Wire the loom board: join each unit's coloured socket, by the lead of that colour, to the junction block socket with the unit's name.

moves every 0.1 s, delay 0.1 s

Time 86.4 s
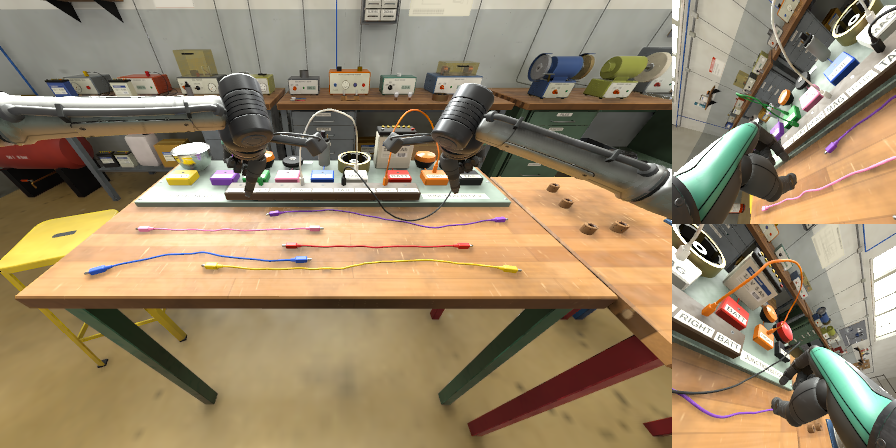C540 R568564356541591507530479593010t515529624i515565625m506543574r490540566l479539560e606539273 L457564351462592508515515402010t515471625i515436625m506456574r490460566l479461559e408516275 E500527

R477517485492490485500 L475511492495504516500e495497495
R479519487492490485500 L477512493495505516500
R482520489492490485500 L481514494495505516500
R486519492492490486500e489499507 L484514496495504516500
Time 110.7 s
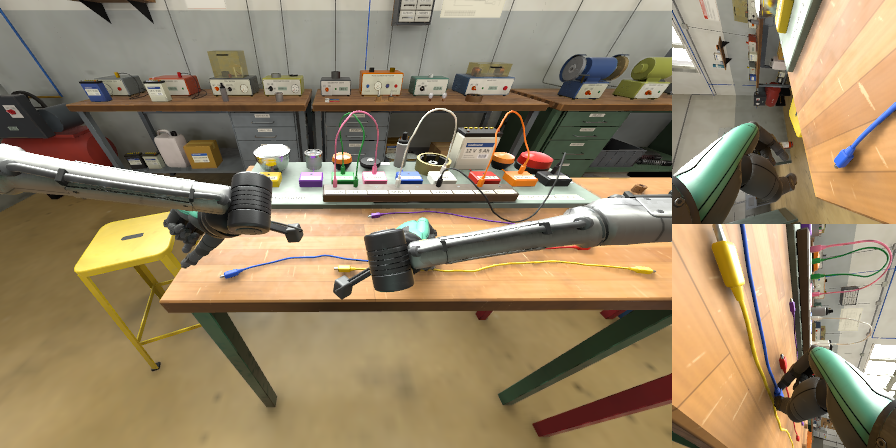C540 R549590324571570510493493599001t512533625i516554626m507543571r490540563l479540557e596529280 L436578317434571474542507410011t515471624i516435625m506456574r490459566l479461560e407513273 E500527

R501490500m500500497l501501498
R501485500t504513497m500500497r500500497l500500498
R500485500t503510498i501491497m500500497r500500497l500500498e503490497
R500490500t503507498i501493498m500500497r500501498l500500498
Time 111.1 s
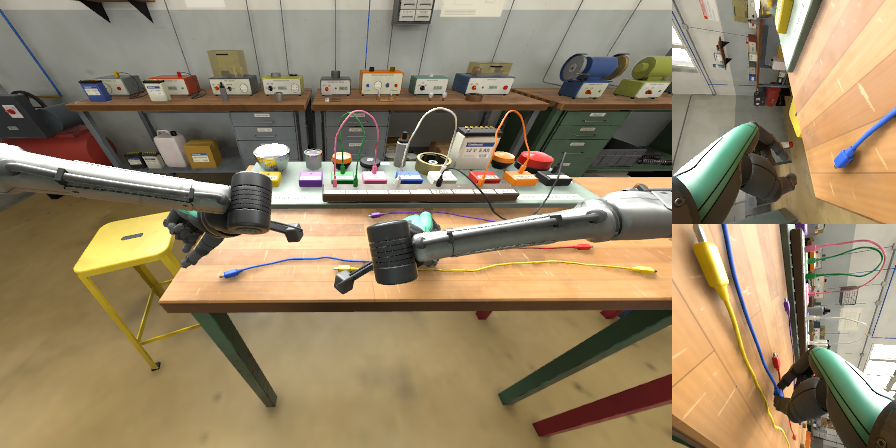C540 R550586324570570510493493600001t512533625i516554626m507543568r490540560l479540554e597527279 L436578316434571474542507410011t515471624i516435625m506456574r490459566l479461560e407513273 E500527

Rm500501499l500501499
Rr500502500
Rm500500501r500501501l500500501
hold
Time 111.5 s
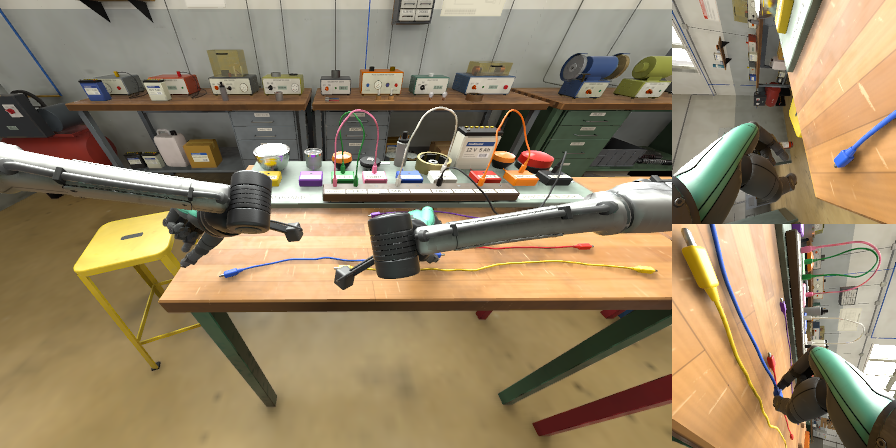C540 R549584324570570510493493600002t513532625i516554626m507544566r490541559l478541553e597525278 L436578316434571474542507410011t515471624i516435625m506456574r490459566l479461560e407513273 E500527

R500499500500500501500
R499497501500500504500 L502500500
R499495501501501508500 L505501500
R499493502502502513500 L509502500e509497505
R499491503502503517500 L512503499e513494506
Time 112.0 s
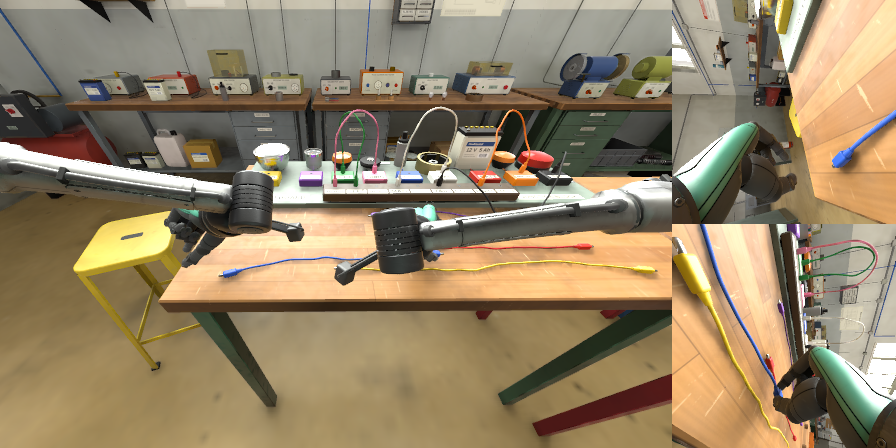C540 R549583324567574510494492599002t513532625i516554626m507544567r490541560l478541554e599525277 L437578316434571474542506410011t515471624i516435625m506456574r490459566l479461560e407513273 E500527

R499489504501503520500 L513503499e515492506
R499489504501503520500 L512504500e514494506
R498489504502503520500 L512503500e514495506
R498491503502504520500 L512503500e516495506
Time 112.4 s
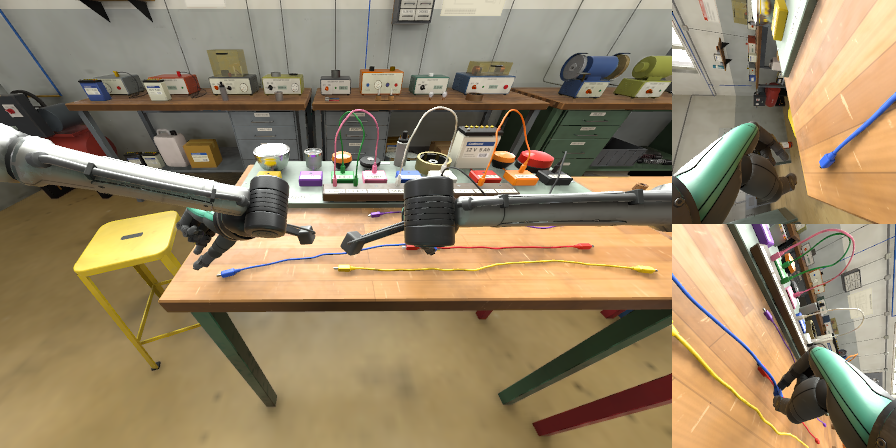C540 R548579325545589510500489599002t513532625i516554626m507544567r490541560l478541554e607526271 L442580316434571474542507410011t515471624i516435625m506456574r490459566l479461560e413510276 E500527

R499491503502504520500 L512503500e514495505
R499491504501503519500t501507499m500500501 L512503500e515496505
R499490504502503519500 L512503500e513498505
R499491503502503520500 L512504500e513501506
